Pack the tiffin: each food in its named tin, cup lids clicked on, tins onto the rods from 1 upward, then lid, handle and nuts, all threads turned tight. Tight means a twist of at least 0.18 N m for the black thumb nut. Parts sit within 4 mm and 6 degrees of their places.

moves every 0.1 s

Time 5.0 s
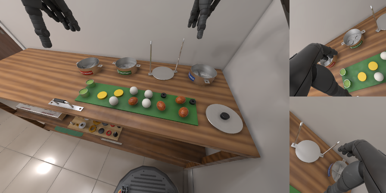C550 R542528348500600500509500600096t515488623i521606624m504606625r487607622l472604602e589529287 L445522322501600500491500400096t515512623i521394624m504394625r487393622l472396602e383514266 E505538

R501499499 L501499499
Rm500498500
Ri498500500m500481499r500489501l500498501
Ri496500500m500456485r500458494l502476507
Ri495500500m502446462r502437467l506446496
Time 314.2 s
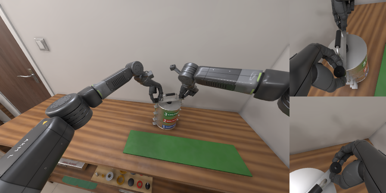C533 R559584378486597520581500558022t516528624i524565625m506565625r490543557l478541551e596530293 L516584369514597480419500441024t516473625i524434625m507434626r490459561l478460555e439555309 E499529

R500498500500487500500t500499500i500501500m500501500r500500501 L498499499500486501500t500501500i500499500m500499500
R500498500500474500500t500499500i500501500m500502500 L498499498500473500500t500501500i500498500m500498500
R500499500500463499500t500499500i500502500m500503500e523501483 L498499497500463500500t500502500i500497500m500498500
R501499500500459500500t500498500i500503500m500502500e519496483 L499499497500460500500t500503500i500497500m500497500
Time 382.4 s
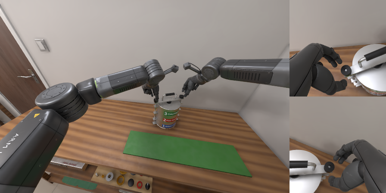C533 R563577376476597506523500597037t515520624i524573626m506573625r490540565l478539559e604519279 L513578367523597507529499404038t515480624i524427625m507427625r490460566l479461558e437545308 E499529

R533486458500496500500r500500501e539507460 L465486457500506500500l500500501
R535486455500495500500 L462486454500506500500l500500501
R532488458500495500500 L466488458499506500500
R524492469 L474491469499504500500
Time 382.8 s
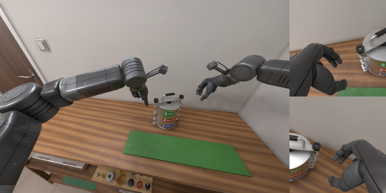C533 R578572359476597506517498599037t515520624i524573626m506573625r490540566l478539560e621523261 L499572349524597505521500402038t515480624i524427625m507427625r490459566l479461560e417543304 E499529

R516495480499498500500 L482494480499502500500
L491497491499501500500
R500499498
L499500499
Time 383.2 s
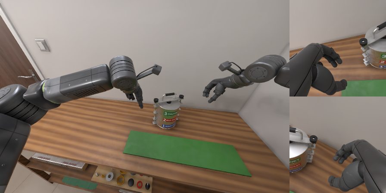C533 R582571354475597504515499599037t515520624i524573626m506573625r490540566l478539560e624526256 L494571344524597504519500402038t515480624i524427625m507427625r490459566l479461560e412543302 E499529

hold
R499498498
hold
hold
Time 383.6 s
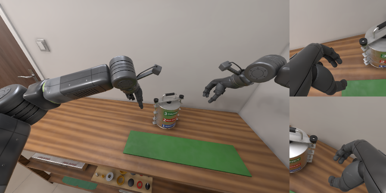C533 R582571354475597504515499599037t515520624i524573626m506573625r490540566l478539560e624526256 L494571344524597504519499402038t515480624i524427625m507427625r490459566l479461560e412543302 E499529

hold
hold
hold
hold
